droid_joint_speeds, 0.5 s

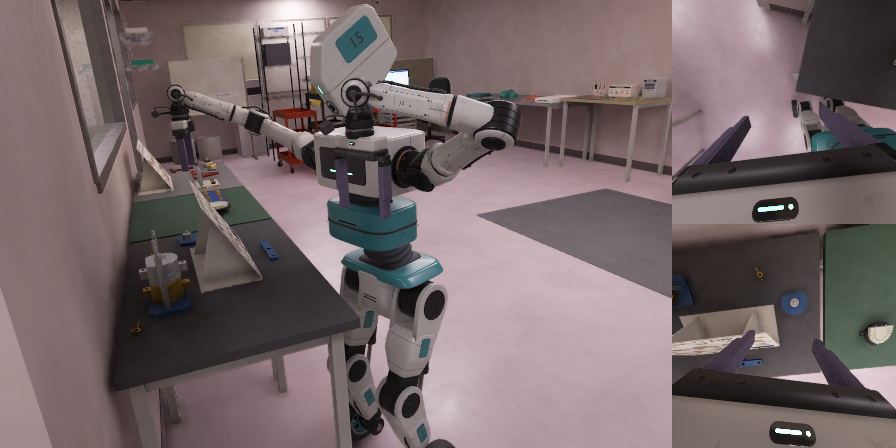R joints 160 72 -140 56 -86 115 11, 342 -657 1172, 0 0 -100, -56 -83 0, 107. L joints 152 61 -115 118 129 -104 55, 312 276 1173, 0 0 -100, 0 -100 0, 128. Torso joints 382. Base. Camera 1026 1083 1498, -58 -75 -32, -77 63 -7

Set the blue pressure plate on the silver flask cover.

[-0.69, -0.03, 0.42, -0.48, -0.08, -0.26, 0.23, 0.17, 0.00, 0.00, 0.00, 0.01, 0.00, 0.00, 0.00, 0.00, 0.002, 0.000, 0.000, 0.000]
